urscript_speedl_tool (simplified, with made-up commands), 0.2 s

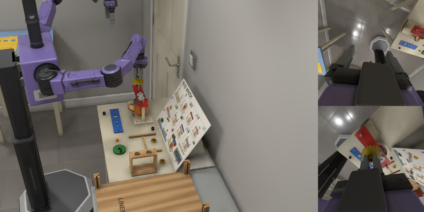R -91 999 1710, -1 100 -1, 97 0 -22, 15. L -278 794 2045, 0 100 0, 35 0 -94, 94. Base. Camera 1227, 2 57 82, 100 -3 0

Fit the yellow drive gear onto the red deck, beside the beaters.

right: speedl(in_tool([0.003, -0.001, 0.034, 0.00, 0.00, 0.00]), a=5)
right: rq_move(255)
left: speedl(in_tool([0.000, 0.000, 0.000, 0.00, 0.00, 0.00]), a=5)
left: rq_move(0)
set_base([0.000, 0.000, 0.00])
